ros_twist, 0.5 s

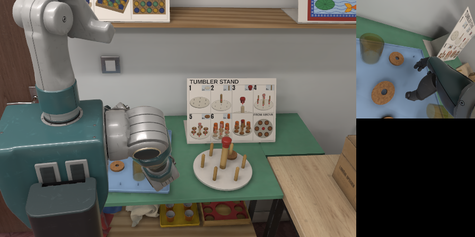R 605 -193 967, -3 -1 -100, 64 -77 -1, 74, tips 15 2 124, 24 91 126, 6 91 125, -10 41 66, -22 39 60. Base. Camera -535 -111 1867, 81 -18 -56, -19 -98 4

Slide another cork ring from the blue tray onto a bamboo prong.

twist: {linear: {x: 0.003, y: 0.135, z: -0.048}, angular: {x: 0.00, y: -0.01, z: 0.33}}
gripper: {position: 0.075}
thumb: {thumb_x: 0.000, thumb_y: 0.000, thumb_z: 0.000}
index: {index_x: 0.000, index_y: 0.000, index_z: 0.000}
middle: {middle_x: 0.000, middle_y: 0.000, middle_z: 0.000}
ring: {ring_x: 0.000, ring_y: 0.000, ring_z: 0.000}
little: {little_x: 0.000, little_y: 0.000, little_z: 0.000}
cmd_vel: {linear: {x: 0.000, y: 0.000}, angular: {z: 0.000}}
